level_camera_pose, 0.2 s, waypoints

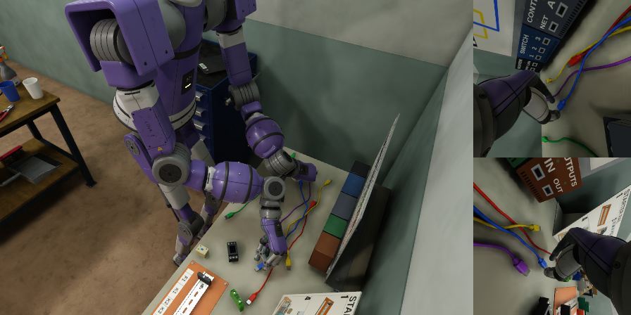R 93 826 402, -47 82 -32, 57 0 -82, 9, tips 15 30 125, 15 64 125, 6 44 75, -10 40 66. L 261 827 735, 5 82 57, -100 0 9, 9, tips 15 -29 124, 15 -64 126, 6 -44 74, -10 -40 66. Base. Camera 1526, 2 70 71, 100 -2 0
R523707351453582468557500418009t500500500i500500500m500500500r500500500 L565707434505582557400500509009t500500500i500500500m500500500r500500500 B500500500

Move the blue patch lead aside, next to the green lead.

R524709351453582468557500418009i500501500 L565709433505582557400500509010
